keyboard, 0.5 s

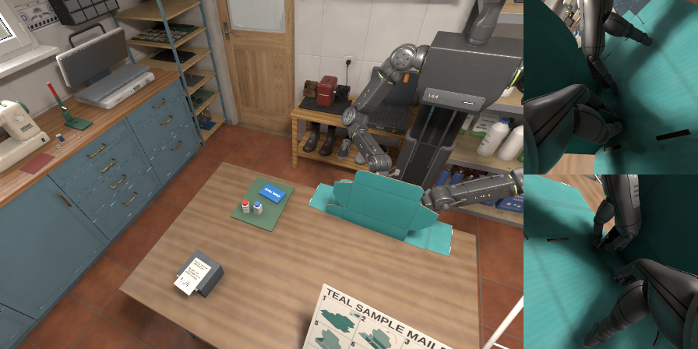R 405 965 698, 0 100 7, -7 7 -100, 81, tips 13 -10 103, 18 89 104, 3 91 105, -11 90 102, -24 88 86. L 462 967 610, -2 100 -9, 99 1 -15, 0, tips 16 -35 103, 16 -45 105, 3 -45 104, -10 -43 101, -23 -44 91. Base. Camera 1832, -6 71 70, 100 9 0

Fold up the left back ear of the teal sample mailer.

R> middle 2 -2 0 L> a1 f1 q1 thumb 0 -3 -3 index 1 2 -2
